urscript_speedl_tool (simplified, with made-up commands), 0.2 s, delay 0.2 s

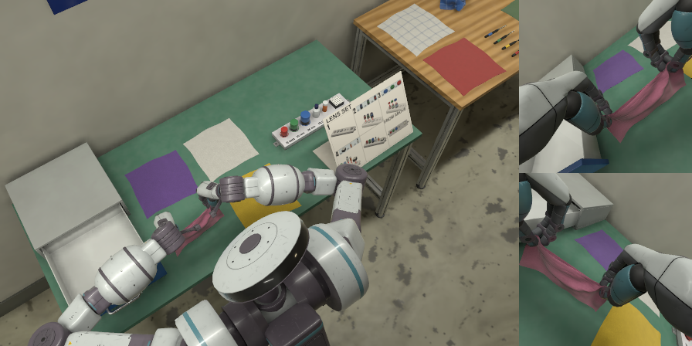R -256 1600 868, 0 100 0, -75 0 66, 0, tips 23 51 152, 29 70 155, 6 69 153. L -395 1599 747, 0 100 1, 52 1 -86, 0, tips 21 -47 152, 30 -66 154, 6 -63 152. Base. Camera 1742, -4 85 53, 100 5 0

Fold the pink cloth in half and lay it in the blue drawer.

right: speedl(in_tool([-0.002, -0.001, -0.034, 0.00, 0.00, 0.00]), a=5)
right: rq_move(255)
right: set_thumb([0.000, 0.000, 0.000])
right: set_index([0.000, 0.000, 0.000])
right: set_middle([0.000, 0.000, 0.000])
left: speedl(in_tool([0.000, 0.001, -0.032, 0.00, 0.00, 0.00]), a=5)
left: rq_move(255)
left: set_thumb([0.000, 0.000, 0.000])
left: set_index([0.000, 0.000, 0.000])
left: set_middle([0.000, 0.000, 0.000])
set_base([0.000, 0.000, 0.00])
